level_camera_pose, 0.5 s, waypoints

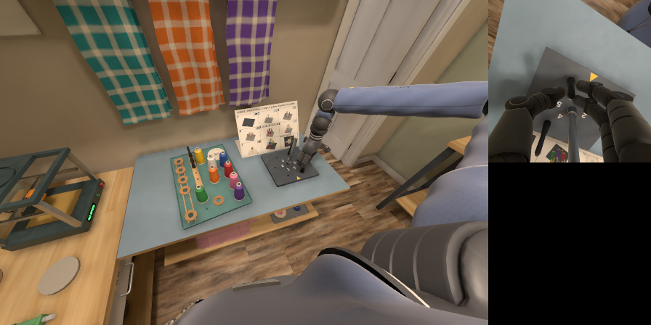R 339 666 618, 0 100 0, -74 0 -67, 15, tips 0 -19 175, 15 20 178, -15 16 177. Base. Camera 764, 0 73 68, 100 0 0
R585667405500600500426500433015t500500500i500500500m500500500 B500500500

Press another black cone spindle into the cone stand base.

R569645400500600500426500433023t500497501i500501500m500506500
